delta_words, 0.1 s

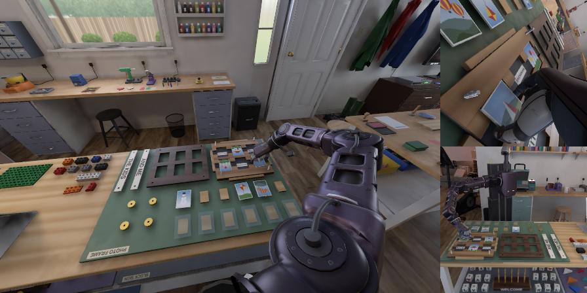R 191 531 507, 4 97 24, -99 8 -15, 35, tips 13 6 104, 13 71 105, 5 36 57, -9 35 51, -18 34 46. Base. Camera 567, 0 65 76, 100 0 0

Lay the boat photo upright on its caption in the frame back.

R left 3 down 1 tipnear 1 close 15t501505500i500495500m500500500r500500500l500500500 B500500500
